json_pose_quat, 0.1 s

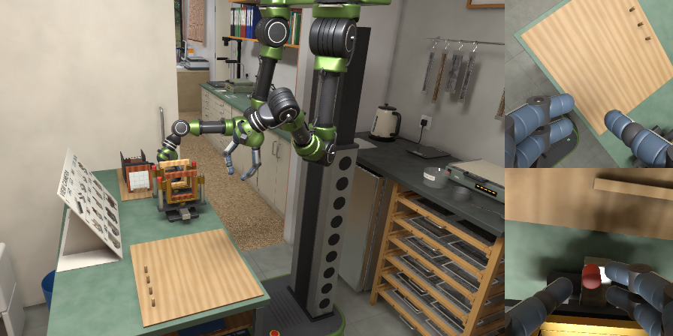R 541 -211 951, -3 12 -99, -98 -22 0, 27, tips 0 -22 146, 12 22 147, -12 21 147. L 432 328 1198, 26 1 -97, 74 -64 19, 25, tips 0 22 145, 12 -21 147, -12 -21 147. Base. Camera 779 1222 1605, -37 -85 -38, -92 39 4
{"right": {"position": [0.541, -0.211, 0.951], "rotation": [0.038, -0.780, 0.623, 0.049], "gripper": 0.027, "thumb": [0.000, -0.022, 0.146], "index": [0.012, 0.022, 0.147], "middle": [-0.012, 0.021, 0.147]}, "left": {"position": [0.432, 0.328, 1.198], "rotation": [0.052, 0.899, 0.419, 0.119], "gripper": 0.025, "thumb": [0.000, 0.022, 0.145], "index": [0.012, -0.021, 0.147], "middle": [-0.012, -0.021, 0.147]}, "base": [0.000, 0.000, 0.000]}

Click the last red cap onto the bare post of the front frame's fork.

{"right": {"position": [0.541, -0.211, 0.939], "rotation": [0.039, -0.780, 0.623, 0.049], "gripper": 0.018, "thumb": [0.000, -0.018, 0.146], "index": [0.012, 0.016, 0.147], "middle": [-0.012, 0.016, 0.147]}, "left": {"position": [0.432, 0.328, 1.199], "thumb": [0.000, 0.021, 0.145], "index": [0.012, -0.020, 0.147], "middle": [-0.012, -0.020, 0.147]}}
